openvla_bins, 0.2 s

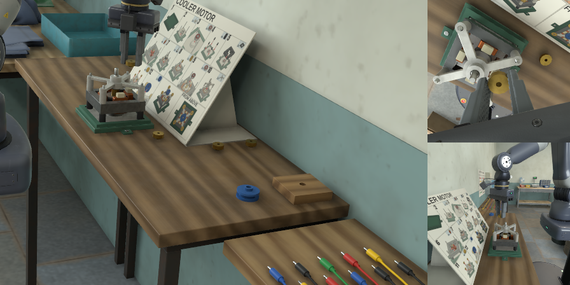R -193 -195 1675, -10 93 36, 96 19 -21, 25. Camera 1442, 10 -92 -37

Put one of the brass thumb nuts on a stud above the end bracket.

121 116 159 130 118 123 0
